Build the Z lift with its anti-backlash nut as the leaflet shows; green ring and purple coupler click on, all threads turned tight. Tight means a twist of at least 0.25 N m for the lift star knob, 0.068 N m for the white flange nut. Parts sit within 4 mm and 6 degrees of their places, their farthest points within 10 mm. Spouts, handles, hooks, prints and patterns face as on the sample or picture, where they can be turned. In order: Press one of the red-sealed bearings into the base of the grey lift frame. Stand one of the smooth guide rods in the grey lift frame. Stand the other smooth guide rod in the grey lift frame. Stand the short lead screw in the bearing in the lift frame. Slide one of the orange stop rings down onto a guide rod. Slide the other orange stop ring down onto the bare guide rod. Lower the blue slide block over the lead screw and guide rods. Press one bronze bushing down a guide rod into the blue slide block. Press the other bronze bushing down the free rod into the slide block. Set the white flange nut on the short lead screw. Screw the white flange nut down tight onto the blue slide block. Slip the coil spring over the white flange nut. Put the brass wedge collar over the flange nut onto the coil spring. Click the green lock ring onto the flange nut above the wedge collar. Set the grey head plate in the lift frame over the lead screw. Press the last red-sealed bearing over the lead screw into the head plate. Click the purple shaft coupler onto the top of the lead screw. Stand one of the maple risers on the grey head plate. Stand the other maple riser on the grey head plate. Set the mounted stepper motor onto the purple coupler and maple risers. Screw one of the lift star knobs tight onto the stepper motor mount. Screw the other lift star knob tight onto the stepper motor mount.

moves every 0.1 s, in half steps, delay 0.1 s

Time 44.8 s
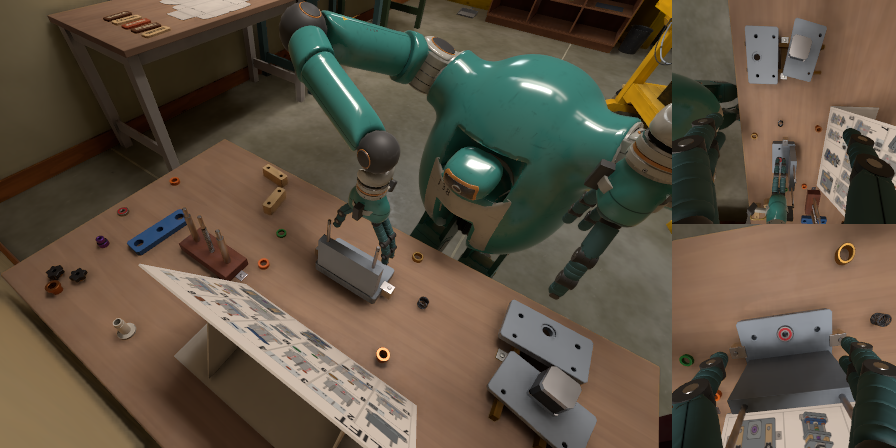C549 R526645364500600500578500437126t500426646i512572647m488572647e490562426 L590588318500600500442499418126t500575645i512426647m488426647e654553289

R500496500500502500500t500505500i500496500m500496500
R500474500500508500500t500512500i500488500m500488500
R500448500500514500500t500512500m500488500
R496422499500520500500t500510499i500490499m500489499
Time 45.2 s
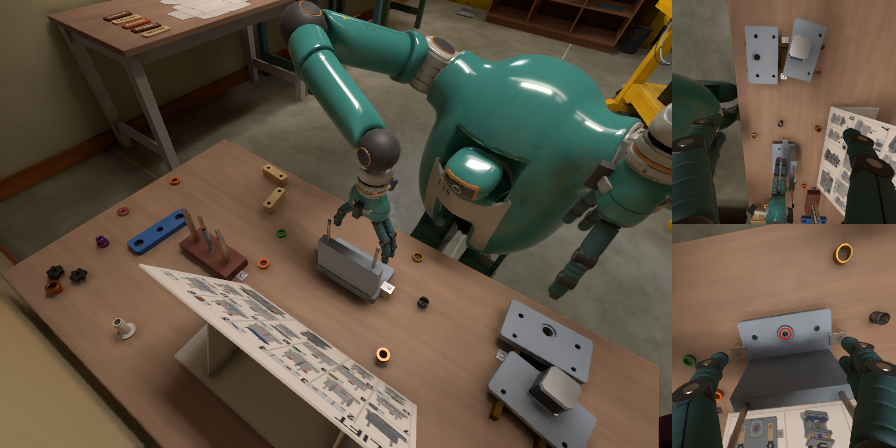C549 R526643364500600500576500435120t500431646i512568647m488568647e491561426 L590588317500600500442500418126t500575645i512426647m488426647e654553289

R486406501500524500500t500507499i500490499m500489499
R463408499500526500500t500505500i500489500m500489500
R438422498501528499500t500505500i500488500m500488500
R415446496501528499500t500506500i500487500m500487500
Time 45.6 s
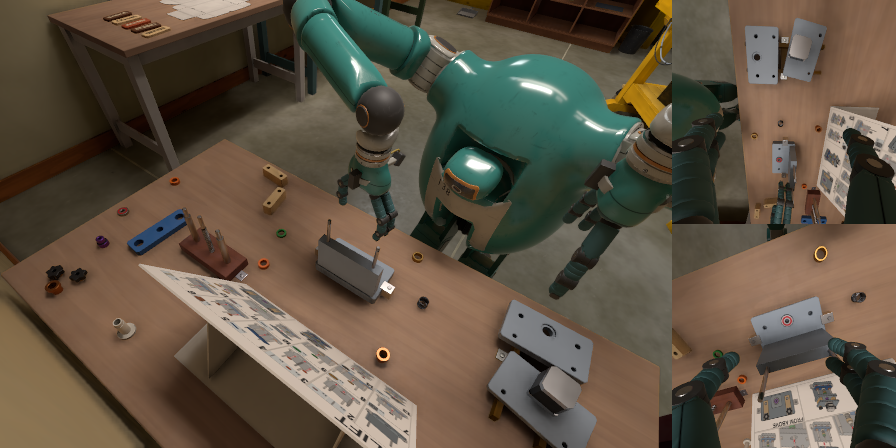C549 R522624364500600499563500423094t500442645i512554646m488553646e492552432 L590588318500600500442499418126t500575645i512426647m488426647e654553289

R401470494500528500500t500508500i500488500m500488500
R395488494500528500500t500509500i500488500m500488500
R392498494500528500500t500509500i500488500m500488500
R392504494500528500500t500509500i500488500m500488500
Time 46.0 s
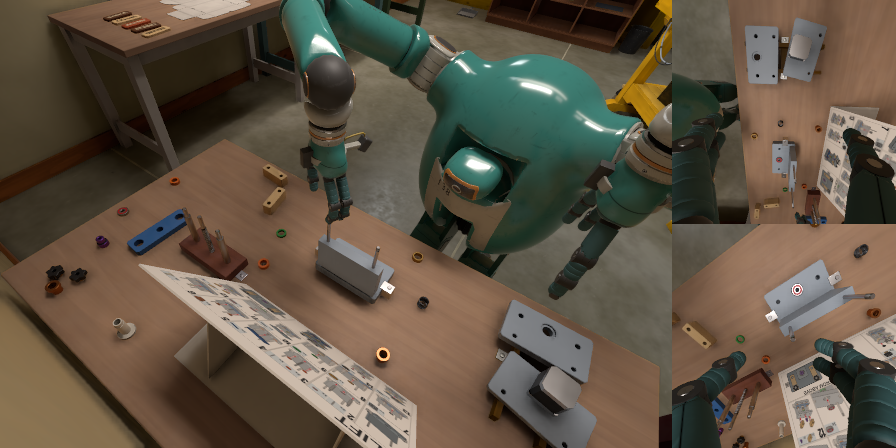C549 R498616363501600500543500410069t500452646i512538647m488537647e491553438 L590588318500600500442500418126t500575645i512426647m488426647e654553289

R393506493499526501500t500509500i500488500m500488500
R393506493500526503500t500511500i500490500m500495500e499510483
R393506493501528501500t500512500i500495500m500495500
R393504493499528501500t500512500i500496500m500496500
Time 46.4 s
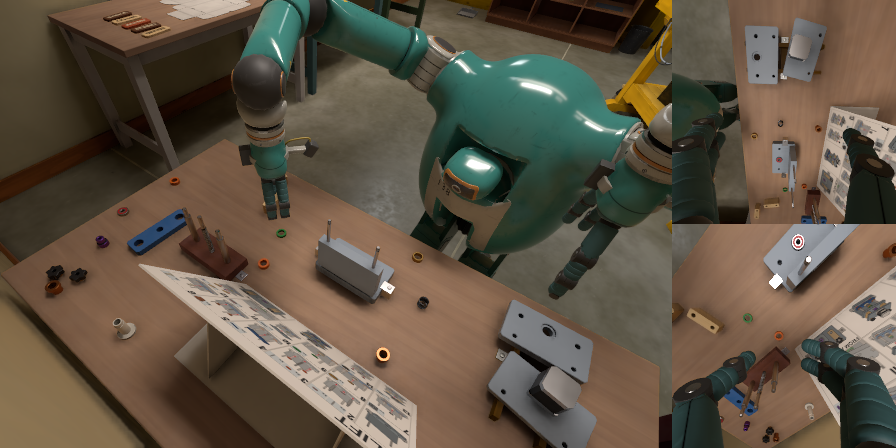C549 R477617362501600500526500403047t500461646i512526647m488526647e490556436 L590588318500600500442499419126t500575645i512426647m488426647e654553289

R393508493499528501500i500499500m500499500
R405524495499528501500t500505499i500494499m500495499
R420542496499526501500t500503500i500499500m500499500
R453552495500520503500t500506499i500496499m500496499
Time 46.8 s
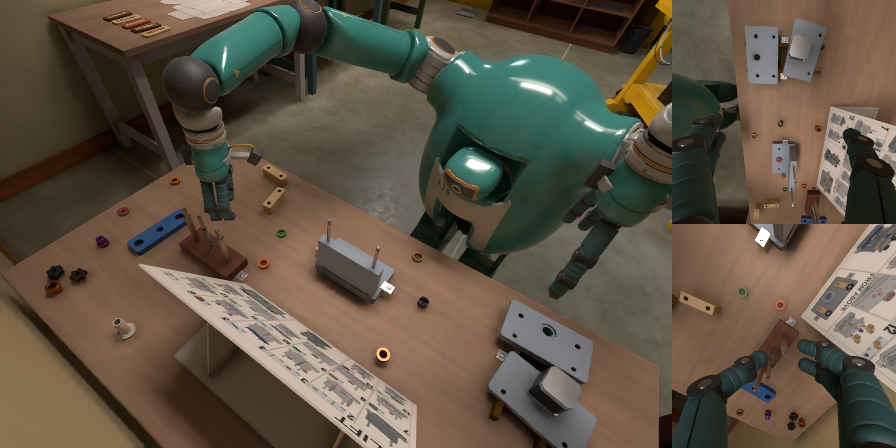C549 R454620361501600500504500400032t500473645i512522646m488523646e490562426 L590588318500600500442499418126t500575645i512426647m488426647e654553289

R484552497501516501500t500513496i500491497m500491497
R500532500t500502500i500499500m500499500
R501510501i500504501m500503501
Rt500495502
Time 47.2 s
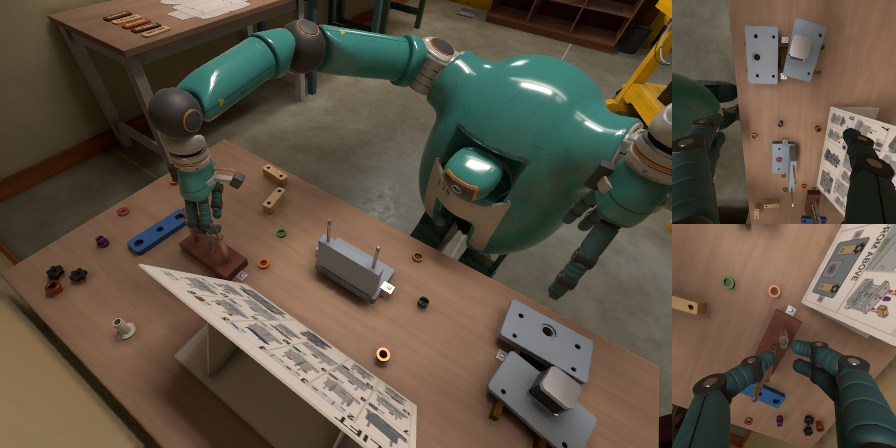C549 R448630360501600501492501400017t500482643i512516645m488516645e490568422 L590588317500600500442500419126t500575645i512426647m488426647e654553289

hold
R500504500
R499524501
R496548504
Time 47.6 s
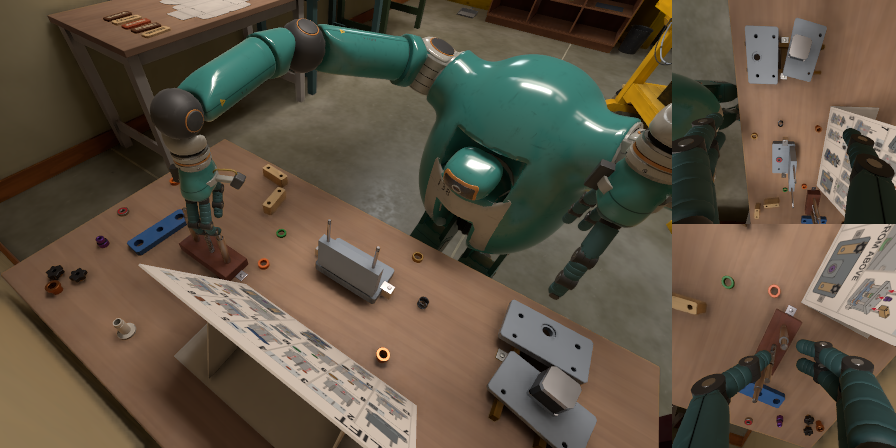C549 R448631360500600500492500400027t500477645i512521646m488521646e489569423 L590588317500600500442499418126t500575645i512426647m488426647e654553289

R497566503
R499572501
R500560500
R500540500499502501500
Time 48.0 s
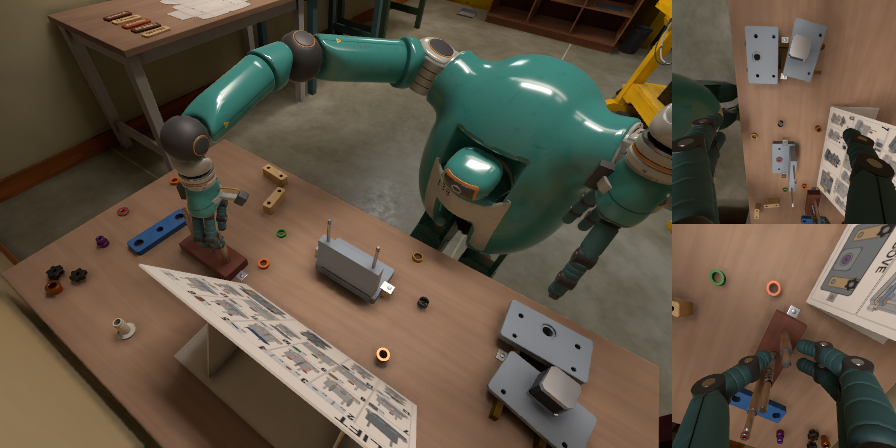C549 R448645361500600501493501400027t500477645i512522646m488521646e488575423 L590588318500600500442500418126t500575645i512426647m488426647e654553289

R500518500
R499504501500500500500
hold
hold
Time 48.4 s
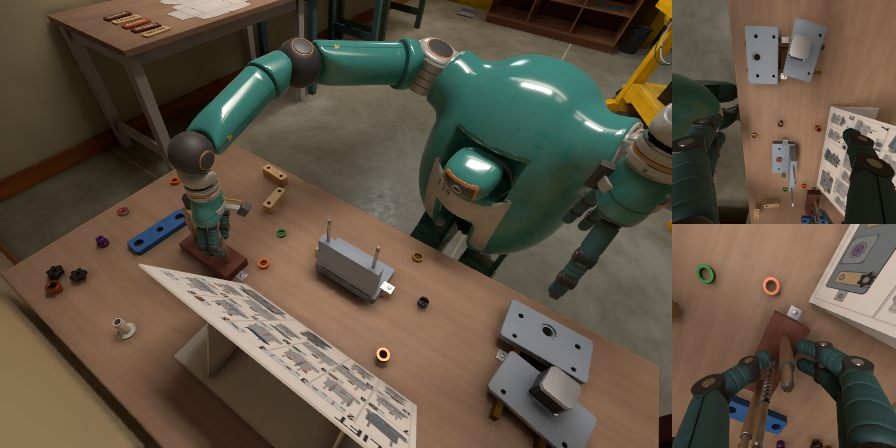C549 R448649361500600500492500400027t500477645i512522646m488521646e488577423 L590588318500600500442499419126t500575645i512426647m488426647e654553289

Rt500503500i500497500m500497500
R501500499t500504500i500496500m500496500
Rt500504500i500496500
Rt500504500i500496500m500496500
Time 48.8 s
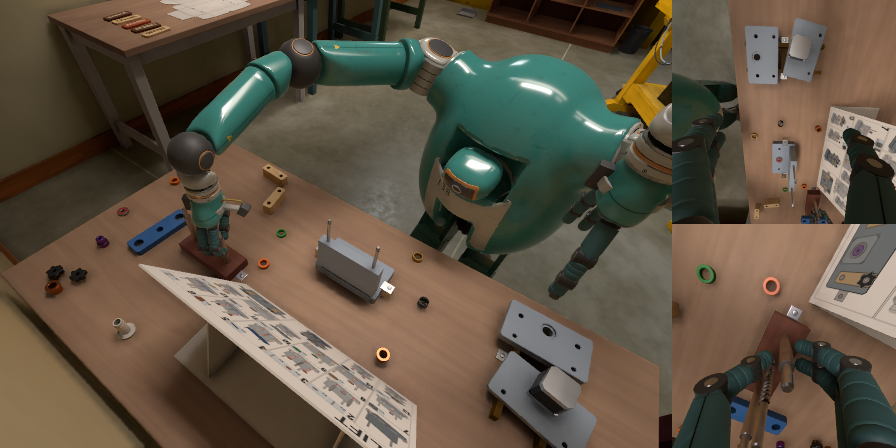C549 R448649361500600500492500400021t500481645i512518646m488518646e488577423 L590588318500600500442500418126t500575645i512426647m488426647e654553289

Rt500504500i500496500m500496500
Rt500504500i500496500m500496500
Rt500504500i500496500m500496500
Rt500504500i500496500m500496500
